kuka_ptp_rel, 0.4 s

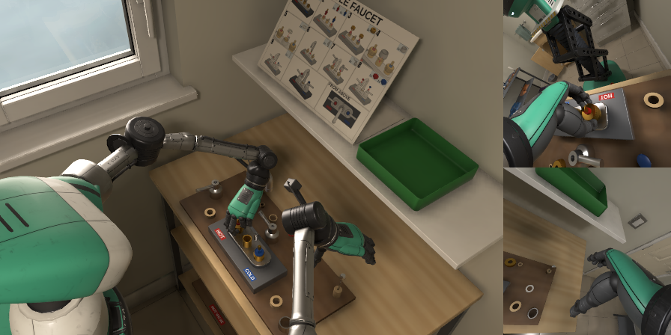R joints 102 17 -86 84 -117 82 -112, 570 27 327, 0 0 -100, 100 0 0, 96, tips 15 -12 123, 21 106 124, 4 106 125, -13 107 122, -28 104 102. L joints 82 52 -99 64 119 -95 -134, 444 347 89, 0 0 -100, 79 61 0, 30, tips 16 -24 124, 23 -70 125, 6 -68 125, -10 -43 56, -22 -42 51. Torso joints 301. Base. Camera 195 -479 1237, 22 65 -73, 95 -31 2

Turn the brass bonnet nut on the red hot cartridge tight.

R: PTP_REL {A1 0.00, A2 -0.06, A3 -0.01, A4 -0.07, A5 0.00, A6 0.00, A7 -0.01}
L: PTP_REL {A1 -0.24, A2 0.94, A3 0.53, A4 0.67, A5 0.75, A6 1.04, A7 2.33}
L: GRIP(29.7)
L: SET_thumb({thumb_x -1.1, thumb_y 18.2, thumb_z 4.1})
L: SET_index({index_x 1.0, index_y -9.8, index_z 1.9})
L: SET_middle({middle_x 0.0, middle_y -8.3, middle_z 1.9})
